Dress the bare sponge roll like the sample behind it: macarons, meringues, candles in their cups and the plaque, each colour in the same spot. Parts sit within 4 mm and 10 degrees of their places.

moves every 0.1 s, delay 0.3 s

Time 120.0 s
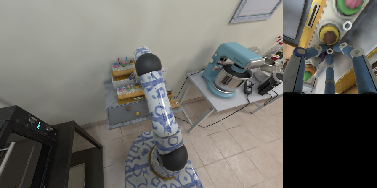C551 R495653403500600500475500597019t500482647i515508647m484509647e505559330 E486551

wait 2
R500489500t500497500i503502500m497501500
R501477500e498493493
R507465496t500497500e502487488
R515459492m499501500
R529465486
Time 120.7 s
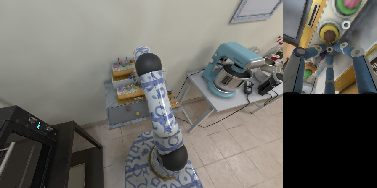C551 R495650403500600500475500597021t500481647i516509647m483509647e505558329 E486551

R540478480
R546491476
R549500475
R549507475
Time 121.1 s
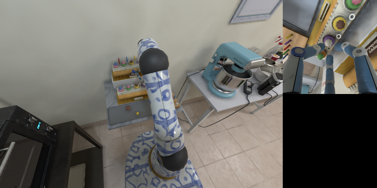C551 R506635398499600500475499597026t500479647i518510647m482510647e511548320 E486551

R548512475
R548516475
R547519476
R545521477
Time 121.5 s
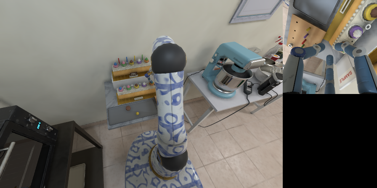C551 R525637388499600500475499597026t500479647i518510647m482510647e517543315 E486551

R544523477
R543525477
R542527478
R537526481
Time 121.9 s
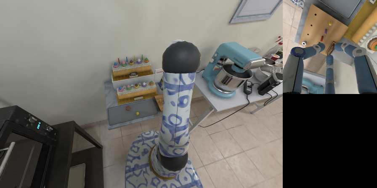C551 R545645378499600500475500597026t500479647i518510647m482510647e525541312 E486551

R532524483
R523518487
R515512493
R507506497
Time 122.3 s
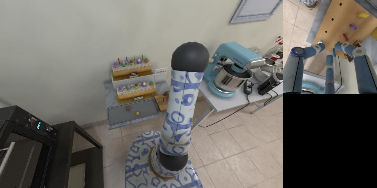C551 R564658369500600500475500597026t500479647i518510647m482510647e533543315 E486551

hold
hold
hold
R499505500
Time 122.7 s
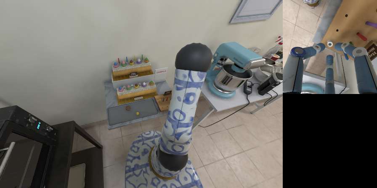C551 R568661367500600500475500597026t500479647i518510647m482510647e536544317 E486551

R499511500
R500516500
R500517500
R500513500
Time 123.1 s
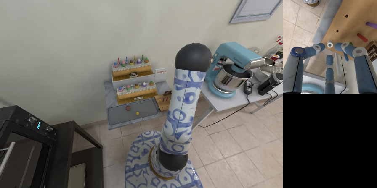C551 R568664367500600500475500597026t500479647i518510647m482510647e536545318 E486551

R500508500
R500504500
hold
hold
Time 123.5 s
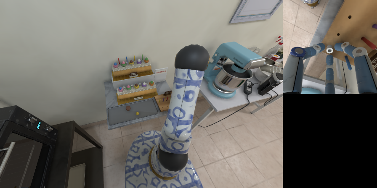C551 R568669367500600500475500597026t500479647i518510647m482510647e537547321 E486551

hold
Rt500505500i495497500m505497500
hold
Rt500505500i495497500m505497500
Rt500505500i494497499m506497499
Rt500505500i495497500m505497500
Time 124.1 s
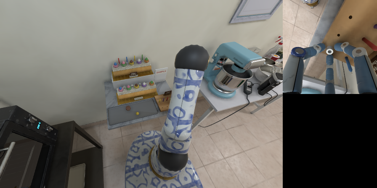C551 R568670367500600500475500597022t500481647i517509647m483509647e537547322 E486551

Rt500503500i495498500m503499500
Rt500503498i495498497m505497497
Rt500505497i492496495m508495495
Ri493496495
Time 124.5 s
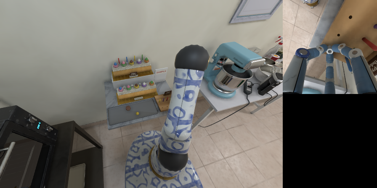C551 R568670367500600500475500597012t500486647i512507648m487507648e537547322 E486551

hold
Rm507496496
hold
hold
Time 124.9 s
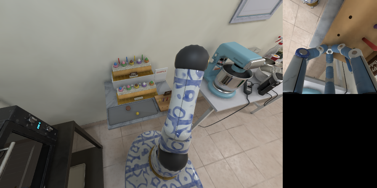C551 R568670367500600500475500597011t500486647i511506647m488506647e537547322 E486551

R500491500
R500480501
R498467502
R494457505
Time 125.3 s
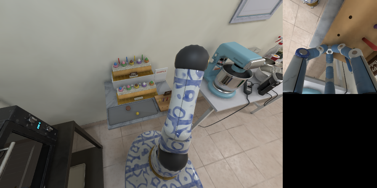C551 R568669367500600500475500597011t500486647i511506646m488506647e537547321 E486551

R487454509
R481455514
R475460519
R470465523
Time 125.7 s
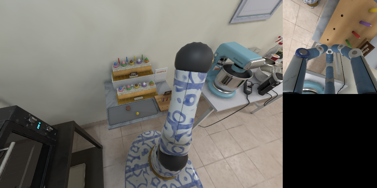C551 R566654368500600500475500597011t500486647i511506646m488506647e534542314 E486551

R465471526
R462475528
R461481529e484506511
R460486530
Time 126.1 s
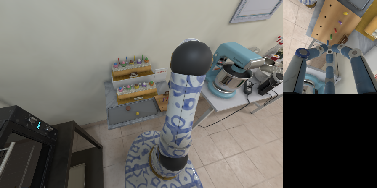C551 R554637376500600500475500597011t500486647i511506646m488506647e530539309 E486551

R459491530
R458495530
R458502530
R459509530
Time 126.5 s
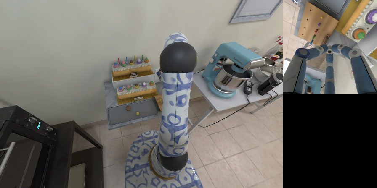C551 R537630389500600500475500597011t500486647i511506646m488506647e523541313 E486551

R462518528
R467527524
R478533516
R489535509
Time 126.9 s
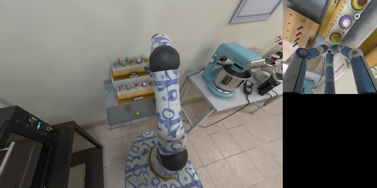C551 R519631402500600499475501597011t500486647i511506646m488506647e517548322 E486551

R496527504
R499519501
R500509499
Rt500505497i494497497
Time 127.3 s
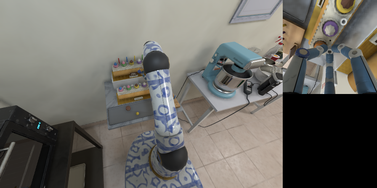C551 R511645408500600499475501597011t500486647i511506646m488506647e512557331 E486551

hold
hold
hold
R500500500
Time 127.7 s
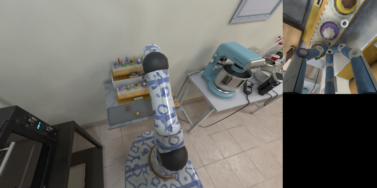C551 R510649408500600500475500597011t500486646i511506646m488506647e511559332 E486551

R500502500
R500504499
R500505499
R500505499
R500505500
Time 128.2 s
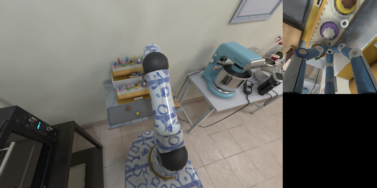C551 R510649408500600500475500597011t500486646i511506646m488506647e511559332 E486551

R500506500
R500506500
R500505499
R500503499
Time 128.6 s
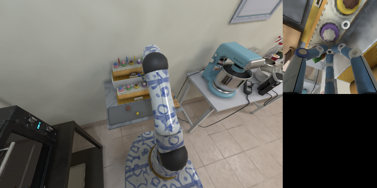C551 R510651408500600500475500597011t500486646i511506646m488506647e511559332 E486551

R500501500
hold
R500500500
Rt500504498i495497497m507497496
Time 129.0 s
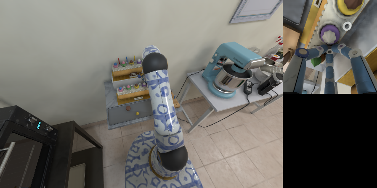C551 R510653408500600500475500597011t500486646i511506646m488506647e511560333 E486551

Rt500502499i498499499m503499499
Rt500499500i500501500m499500500
Ri501501500m499500500
Rt500498500i501501500m498501500
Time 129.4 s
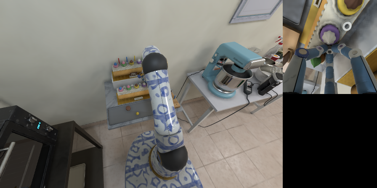C551 R510653408500600500475500597011t500486646i512506646m488506647e511560333 E486551

Rt500498500i502501500
hold
Ri502501500m498501500
Rm499501500
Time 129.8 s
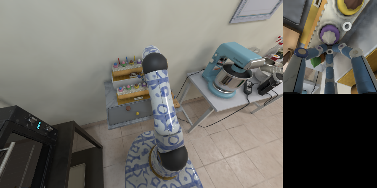C551 R510653408500600500475500597014t500484646i513507647m487507647e511560333 E486551

hold
hold
R500491500
R501481500
R503473498
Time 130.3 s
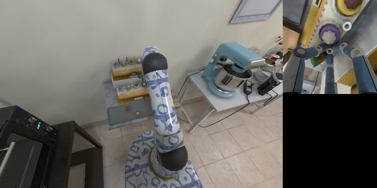C551 R510653408500600500475500597018t500483646i515508647m485509647e511560333 E486551

R508470494
R517477486
R527489478
R533502473
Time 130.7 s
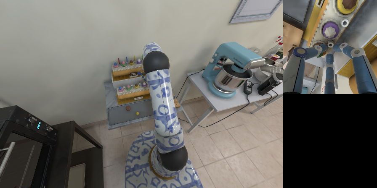C551 R511645407500600500475500597018t500483646i515508647m485509647e512558331 E486551

R536511471
R536517471
R536519471
R536520471
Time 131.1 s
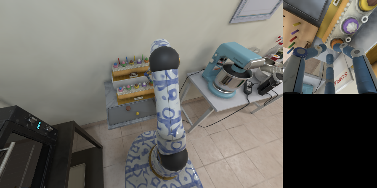C551 R523642397500600500475500597018t500483646i515508647m485509647e517549324 E486551

R534520472e509495494
R531518475
R526513479
R519508484
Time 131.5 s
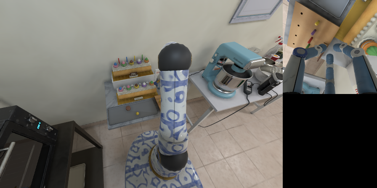C551 R539651385500600500475499597018t500483646i515508647m485509647e523545319 E486551

R512505490
R506502495
hold
hold
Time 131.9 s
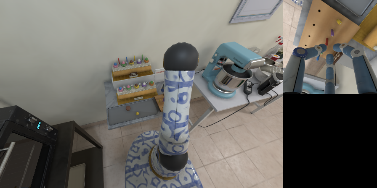C551 R549656377500600500475500597018t500483646i515508647m485509647e527544317 E486551

hold
R500505500500499500500
R499510499
R499514499
R500515499
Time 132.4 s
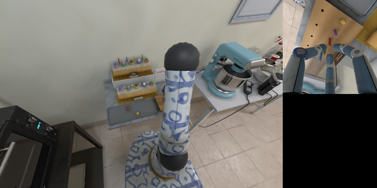C551 R550656376500600500475500597018t500483646i515508647m485509647e527544317 E486551

R500512499
R500507499
R500503500
hold
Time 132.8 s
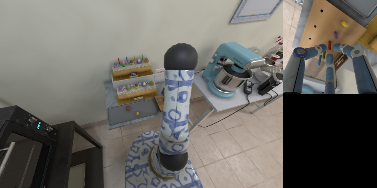C551 R550662376500600500474500597018t500483646i515508647m485509647e528546320 E486551

hold
hold
Rt500504501i495498500m505497500
hold
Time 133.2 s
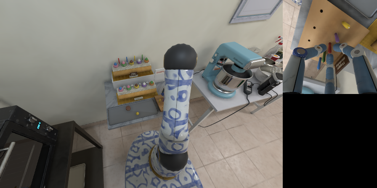C551 R550664376500600500474500597018t500483646i515508647m485509647e528546321 E486551

Rt500505500i495497500
Rt500506500i495497500m505497500
Rt500506500i495497500m505497500
Rt500505500i495497500m505497500
Rt500502498i496498497m504498497
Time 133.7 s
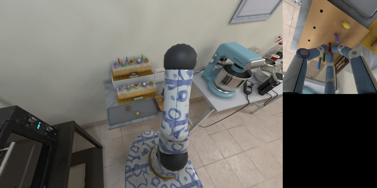C551 R550664376500600500474500597009t500487647i511506647m489506647e528546321 E486551

Rt500505496i492495494m508495494
hold
Ri493496496
Rm507496496
hold
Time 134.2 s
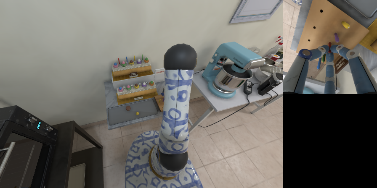C551 R550664376500600500474500597004t500490647i509505647m491505647e528546321 E486551

hold
R500490500
R499478500
R495464501
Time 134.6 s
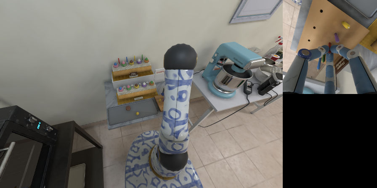C551 R550664376500600500474500597004t500490646i508505647m492505647e528546321 E486551

R489455503
R478454505
R468458507
R460464510
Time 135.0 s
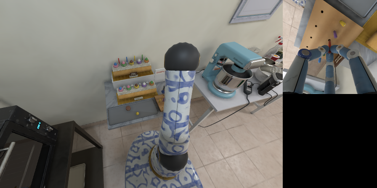C551 R548652376500600500474500597004t500490646i508505647m492505647e526541313 E486551

R454471511
R450478512
R449482512500500500500
R447486512
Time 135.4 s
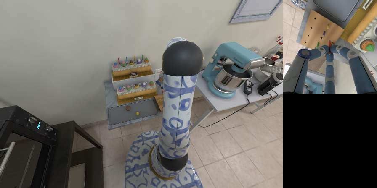C551 R533635379500600500474500597004t500490646i508505647m492505647e522538307 E486551

R447490512
R447493513
R445496513
R445499512
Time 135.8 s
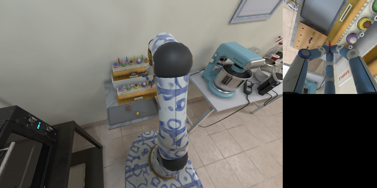C551 R514628384500600500474500597004t500490646i508505647m492505647e517539307 E486551

R446502512
R446506512
R448511512
R457519510
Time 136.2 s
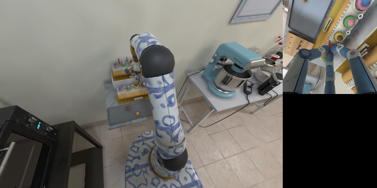C551 R490626389500600500474500597003t500490646i508505647m492505647e508544313 E486551

R468524507
R483523504
R495518502
R501510500
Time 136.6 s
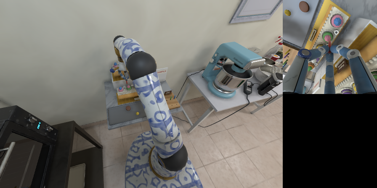C551 R469631393501600499474501597003t500490646i508505647m492505647e498553320 E486551

hold
hold
hold
R500500500
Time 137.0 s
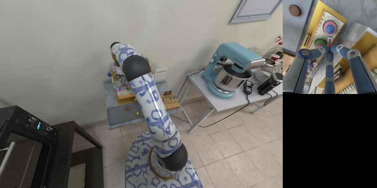C551 R464639395500600500474500597003t500490646i508505647m492505647e495557322 E486551

R500502500
R499504500
R500505500
R500505500
R500505500e495502499
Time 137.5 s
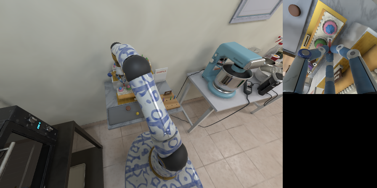C551 R464639395500600500474500597003t500490646i508505647m492505647e495557323 E486551

R500505500e495502499
R500505500e498502500
R501504500e500501501
hold
